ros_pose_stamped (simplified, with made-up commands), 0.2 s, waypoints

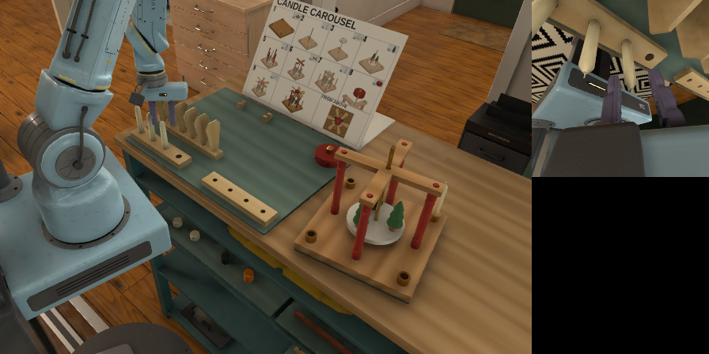R 304 176 106, -10 -14 -98, 83 -55 0, 30. Base. Camera -30 -710 710, 45 61 -65, 81 -59 1
pose: {position: {x: 0.3039, y: 0.1758, z: 0.1063}, orientation: {x: 0.877, y: 0.472, z: -0.078, w: 0.041}}
gripper: {position: 0.0304}
base: {forward: 0.0000, left: 0.0000, turn_left: 0.000}

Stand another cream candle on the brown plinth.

pose: {position: {x: 0.3023, y: 0.1709, z: 0.0846}, orientation: {x: 0.877, y: 0.471, z: -0.078, w: 0.041}}
